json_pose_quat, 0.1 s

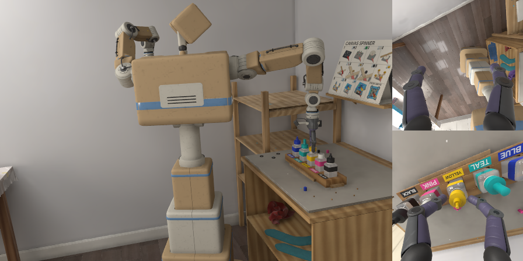R 75 -580 134, 0 0 -100, 100 -6 0, 41, tips 0 -29 146, 0 28 147. L 454 280 450, 0 0 -100, 0 -100 0, 126, tips 0 75 146, 0 -74 147. Base. Camera -1634 -292 679, 96 15 -24, 14 -99 -8
{"right": {"position": [0.075, -0.580, 0.134], "rotation": [0.001, -0.728, -0.686, 0.000], "gripper": 0.041, "thumb": [0.000, -0.029, 0.146], "index": [0.000, 0.028, 0.147]}, "left": {"position": [0.454, 0.280, 0.450], "rotation": [0.001, -1.000, 0.000, 0.001], "gripper": 0.126, "thumb": [0.000, 0.075, 0.146], "index": [0.000, -0.074, 0.147]}, "base": [0.000, 0.000, 0.000]}

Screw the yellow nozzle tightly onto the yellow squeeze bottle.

{"right": {"position": [0.076, -0.579, 0.134], "rotation": [0.001, -0.548, -0.837, 0.000], "index": [0.000, 0.029, 0.147]}, "left": {"position": [0.455, 0.280, 0.450]}}
